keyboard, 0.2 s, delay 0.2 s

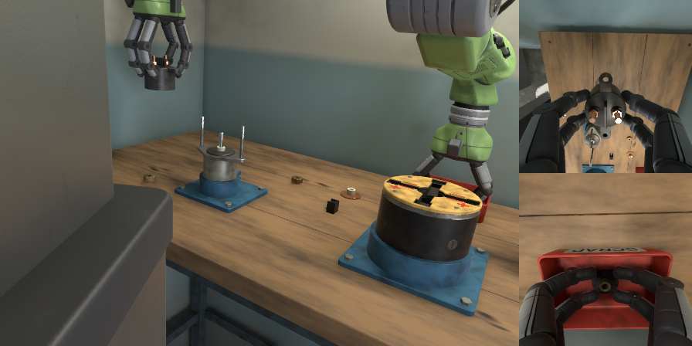R 364 271 663, 0 100 0, -83 0 56, 20, tips 19 -18 130, 18 18 131, -18 17 132, -18 -18 132. L -186 83 781, -1 100 0, 57 0 82, 43, tips 19 29 146, 18 -30 146, -18 -29 146, -18 29 146. Camera 274, 2 34 94, 100 -7 0

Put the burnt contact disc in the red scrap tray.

R> a1 r6 z9 thumb 0 -1 0 index 0 1 -1 middle 0 2 -1 ring 0 -2 -1 L> x15 middle 0 0 -1
